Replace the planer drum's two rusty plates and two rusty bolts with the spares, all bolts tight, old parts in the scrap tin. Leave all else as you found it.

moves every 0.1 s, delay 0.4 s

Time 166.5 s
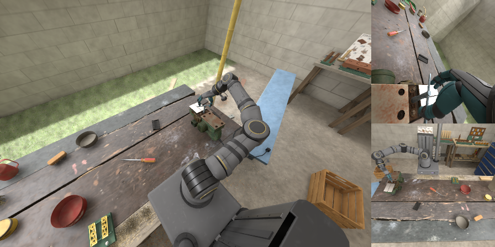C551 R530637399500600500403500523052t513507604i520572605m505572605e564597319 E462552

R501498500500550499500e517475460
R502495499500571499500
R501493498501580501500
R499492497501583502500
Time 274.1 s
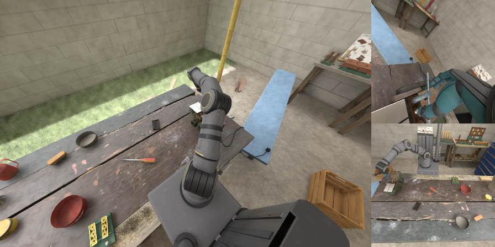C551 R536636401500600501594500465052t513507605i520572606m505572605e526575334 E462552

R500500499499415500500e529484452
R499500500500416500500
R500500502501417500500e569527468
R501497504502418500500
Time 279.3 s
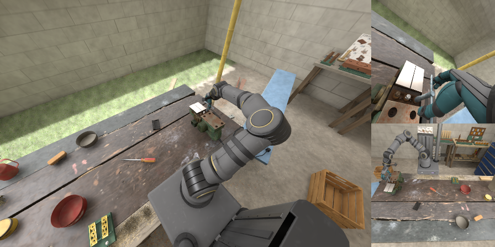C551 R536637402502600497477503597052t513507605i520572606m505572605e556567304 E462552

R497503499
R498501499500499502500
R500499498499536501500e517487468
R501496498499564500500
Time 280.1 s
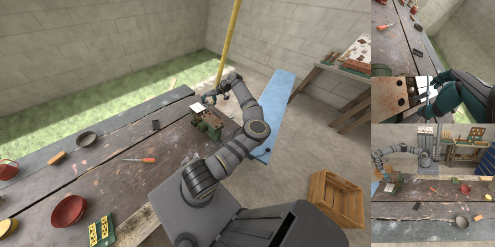C551 R536636403501600500410501544052t513507605i520572606m505572605e564596318 E462552

R499495496502585501500e408419503
R500493498503585500500e413445516
R501491499504586499500e433474527
R501491501504586498500e454497537
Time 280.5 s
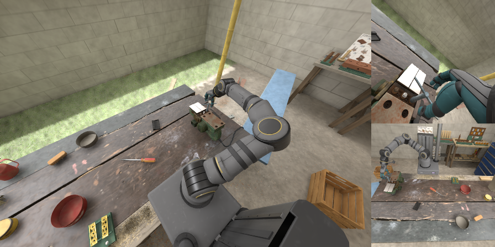C551 R537634402502600498474503597052t513507605i520572606m505572605e563576304 E462552

R499493501503587498500e469515547
R498496501502586497500e477529556
R496498500500586497500e479541560
R495501499499586498500e478551562
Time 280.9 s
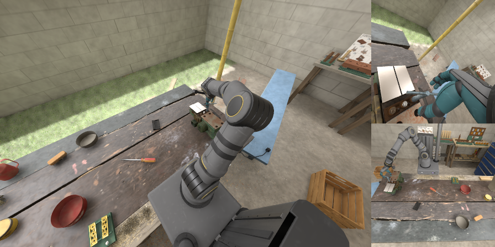C551 R537633401498600497557503582052t513507605i520572606m505572605e539556307 E462552

R495504498498584499500e477561560
R495509498498566499500
R496514498498540499500
R497513498498500499500
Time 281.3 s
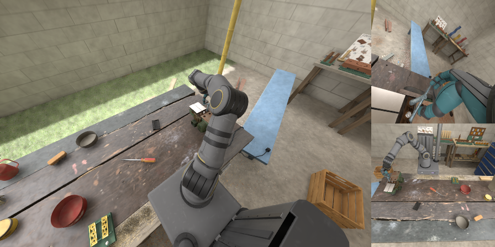C551 R537632402498600501600502507052t513507605i520572606m505572605e531562321 E462552

R499509498499463499500
R501503499500437499500e517453460
R502501498500423499500
R502500499500417499500
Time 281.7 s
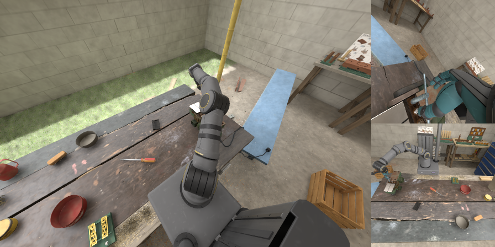C551 R536634401499600501583501445052t513507605i520572606m505572605e526577336 E462552

R501500499500415499500e519459441
R500500499499414499500
R500500499499415500500
R499500500499415500500e540497459
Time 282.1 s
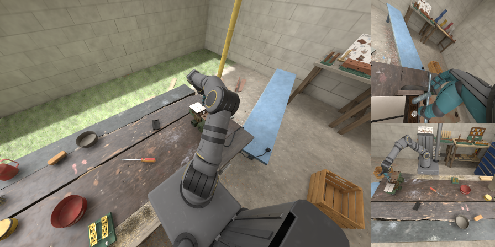C551 R536636401500600501600500501052t513507605i520572606m505572605e529567328 E462552

R500500502500417500500
R501498504502418501500e585551476
R502495505503419501500e591578486
R503493506504419502500e579596500
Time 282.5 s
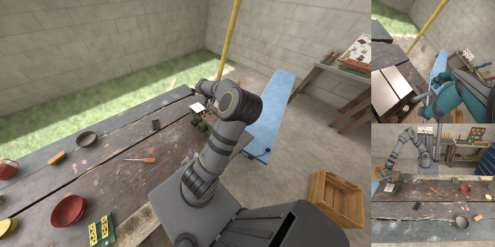C551 R537636401500600498562501578052t513507605i520572606m505572605e535556312 E462552

R504493505503417502500e552596519
R502497503501416503500e522586539
R500500502500415503500
R498502500500429503500
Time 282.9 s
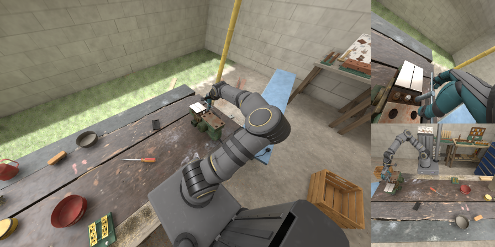C551 R536637402502600497482503598052t513507605i520572606m505572605e555566304 E462552

R497503499500453503500
hold
hold
hold
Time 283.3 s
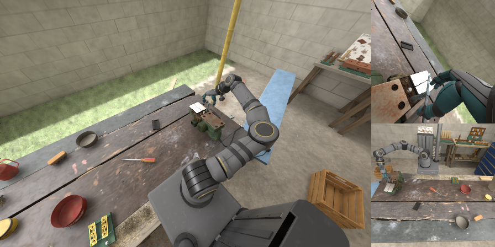C551 R537635403503600500414502550052t513507605i520572606m505572605e567592313 E462552

R499500500499499500500
hold
hold
R499500500500504500500
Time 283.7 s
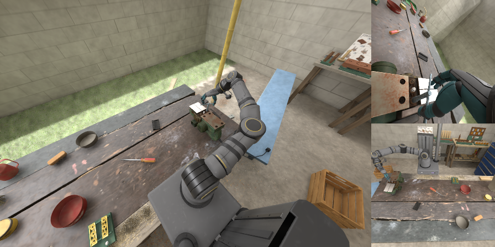C551 R536636403500600501403500523052t513507605i520572606m505572605e562598322 E462552

R500499500500525500500
R501498500500549500500e523480458
R502495499500569500500
R501493498500579500500
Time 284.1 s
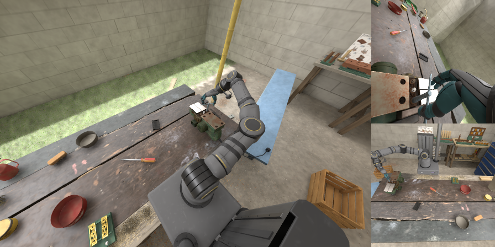C551 R536636403500600500402500522052t513507605i520572606m505572605e562598322 E462552

R499491497501583501500e478417456
R498492496502584501500e447404472
R498494496502584501500
R499495496502584501500
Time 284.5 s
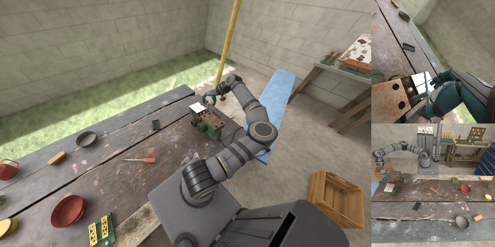C551 R537635403502600499423502564052t513507605i520572606m505572605e567593313 E462552

R500494498503585500500e417451518
R501491499504586499500e437479528
R501491500504587498500e458501539
R500493501503586497500e472518549
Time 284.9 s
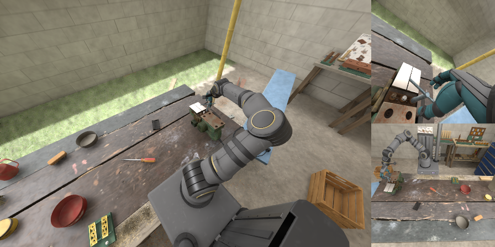C551 R536634402501600497500503600052t513507605i520572606m505572605e557567303 E462552

R498496500501586497500e478532557
R496499500500586498500e479543561
R495502499499586498500e478554562
R494505499498582498500e476561558
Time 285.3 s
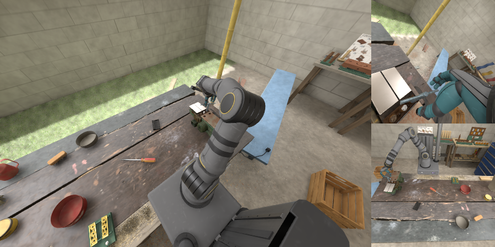C551 R537633401498600499577503563052t513507605i520572606m505572605e536556310 E462552

R495510498498561498500e482551543
R496515498498532499500
R498513498498491499500
R500508498499457500500
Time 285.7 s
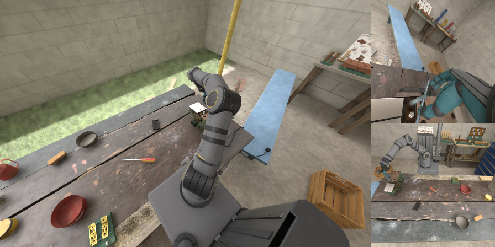C551 R537632402498600502598502480052t513507605i520572606m505572605e529566327 E462552

R501503499500433500500e517452457
R501500498500421500500
R501500499500417499500e520453442
R501499499500415499500
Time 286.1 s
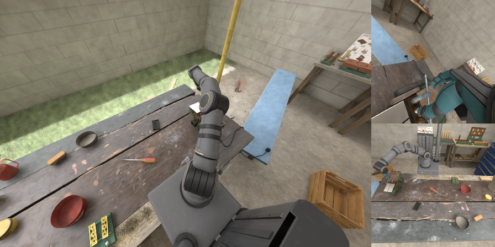C551 R536636401500600501587500451052t513507605i520572606m505572605e525577336 E462552

R500500499499415499500
R500500499499415499500e528483452
R499501500500416500500
R500500502501417500500
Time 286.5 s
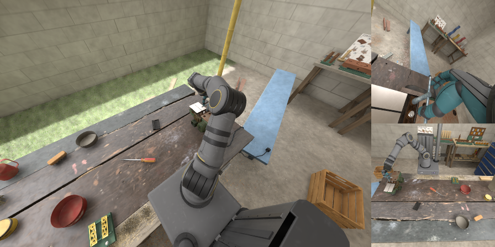C551 R537636402499600501596500527052t513507605i520572606m505572605e531563323 E462552

R501497504502418501500e587557477
R502494506503419501500e590584489
R504493505503418502500
R504494504503417503500
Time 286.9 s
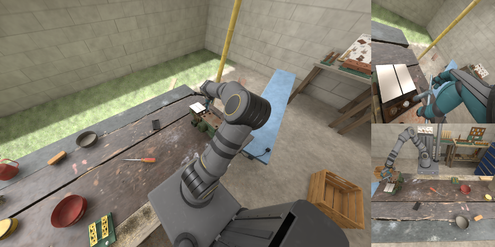C551 R536637401500600497540503592052t513507605i520572606m505572605e538556308 E462552

R502498503501415503500
R499501502500416503500
R497502500500433503500
R497503499499459503500
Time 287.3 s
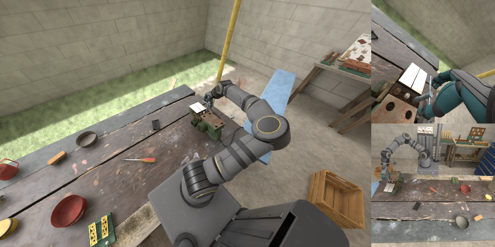C551 R536636402503600498458503591052t513507605i520572606m505572605e562575304 E462552

R498501498500499502500e502506500
R500499499499537501500e517488469
R501496498500564500500
R501493498500577501500
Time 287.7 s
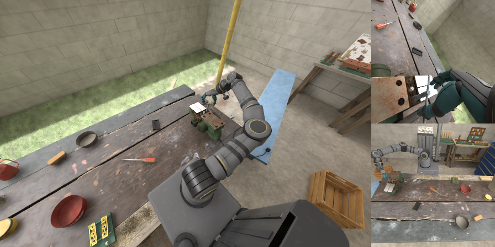C551 R536636403501600501405501533052t513507605i520572606m505572605e565595318 E462552

R500492497501582501500e485422453
R499493496501584502500
R498494496501585502500
R499495496502585501500e408419503
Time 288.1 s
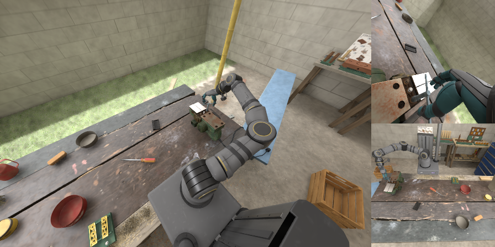C551 R537635403502600500421502561052t513507605i520572606m505572605e566594314 E462552

R500493498503585500500e413445516
R501492499504586499500e433474526
R501491500504586498500e454497537
R500493501503587497500e470515548
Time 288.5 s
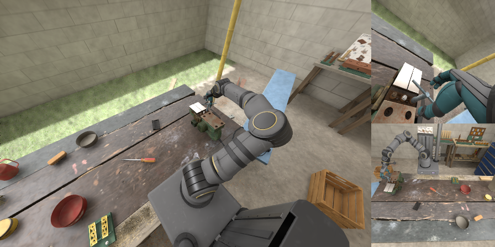C551 R536634402501600497495503600052t513507605i520572606m505572605e558568303 E462552

R498495501502586497500e477529556
R496498500500586498500e479541561
R495501499499586498500e478551562
R495504499498584499500e477561560
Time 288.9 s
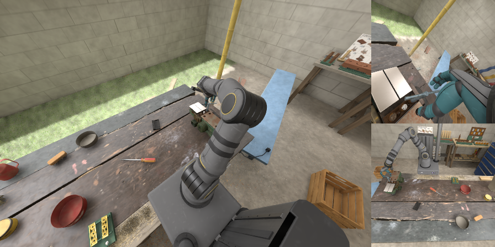C551 R537633401498600499574503567052t513507605i520572606m505572605e536555309 E462552

R495509498498566499500
R495514498498541499500
R496513498498520499500
hold
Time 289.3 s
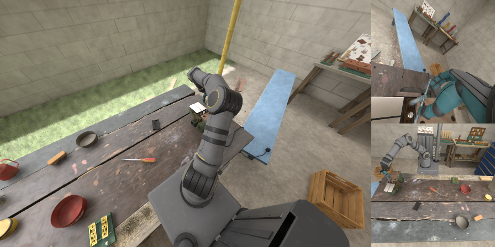C551 R537632402498600502599502484052t513507605i520572606m505572605e530565326 E462552

R499504499
hold
hold
hold
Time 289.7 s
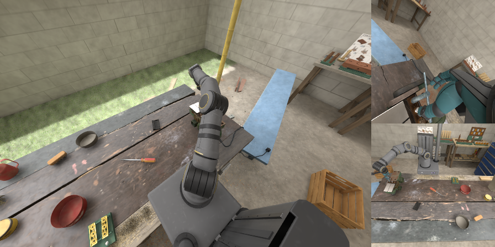C551 R535635401500600501581501442052t513507605i520572606m505572605e525578337 E462552

R501500500500475500500
R502500500500450500500e514460469
R502499500500429500500
R502499499500420500500
R501499499500416499500e519452442
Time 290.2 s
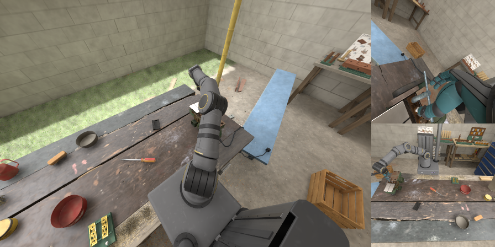C551 R535636401500600500581500441052t513507605i520572606m505572605e525579337 E462552

R501500499500415499500
R500500499500415499500
R500500499500415500500e528483451
R500500500500416500500
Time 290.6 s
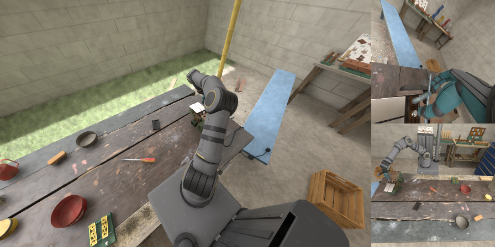C551 R536636402499600501600501495052t513507605i520572606m505572605e529567327 E462552

R500500502500417500500e569528469
R501498504502418500500
R502495505503419501500
R504493505503419502500
